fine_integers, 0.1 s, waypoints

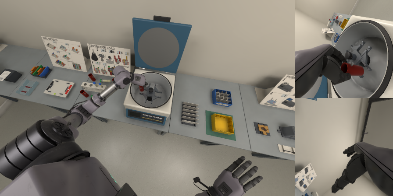R 414 -302 393, 87 -42 -24, 41 38 83, 96, tips 15 -12 123, 26 105 124, 5 106 125, -16 106 122, -40 102 103. L 499 379 238, 33 19 -93, -51 86 0, 30, tips 15 -22 124, 22 -67 126, 5 -67 125, -12 -43 55, -28 -40 51. Base. Camera 205 42 930, 32 29 -90, 68 -73 0
41375,-30161,39325,12357,13539,4056,9600,1503,-1205,12306,2592,10545,12443,500,10636,12531,-1610,10621,12173,-3973,10204,10317,49927,37851,23804,-7249,26694,1364,3025,1518,-2192,12443,2229,-6749,12572,500,-6686,12518,-1178,-4287,5545,-2781,-4043,5054,0,0,0

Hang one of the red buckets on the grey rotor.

41380,-30150,39326,12442,13548,4022,9600,1499,-1201,12307,2592,10539,12445,500,10631,12533,-1610,10615,12175,-3972,10200,10320,49933,37931,22807,-7051,27265,1285,1578,2079,-6304,10833,2030,-4272,11600,500,-4969,11767,-1168,-4292,5538,-2760,-4050,5047,-28,26,4
